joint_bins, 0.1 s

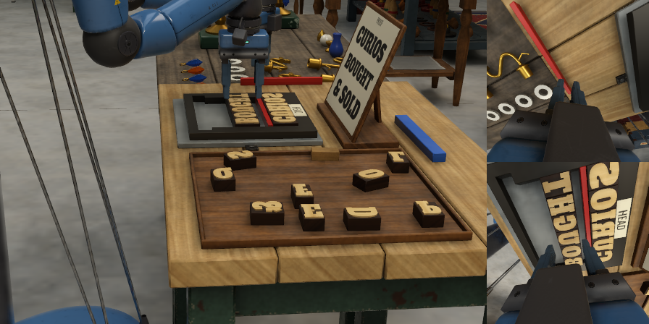R joints -30 7 102 0 -109 -51, 420 -15 76, 0 1 -100, 99 -14 0, 54. L joints 7 16 88 0 -104 -52, 533 266 64, 0 0 -100, -71 -70 0, 17. Torso joints 739. Base. Camera 39 -1546 536, 23 90 -36, 97 -24 2

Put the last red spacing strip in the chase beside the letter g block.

141 119 139 128 126 115 146 129 129 125 128 130 159 60 128 128 128 128
